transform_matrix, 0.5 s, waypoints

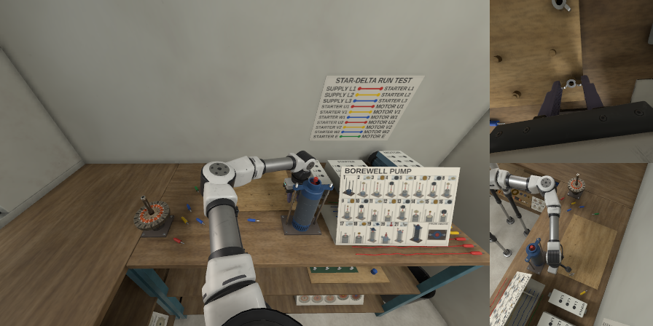R 811 -77 30, 1 1 -100, 37 -93 0, 34. Base. Camera 255 21 623, 78 19 -59, 24 -97 0
matrix: 0.928 0.373 0.010 0.811 0.373 -0.928 0.009 -0.077 0.012 -0.004 -1.000 0.030; gripper: 0.034
base: 0.000 0.000 0.000

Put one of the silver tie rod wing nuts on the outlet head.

matrix: 0.928 0.373 0.010 0.805 0.373 -0.928 0.009 -0.077 0.012 -0.004 -1.000 0.089; gripper: 0.021
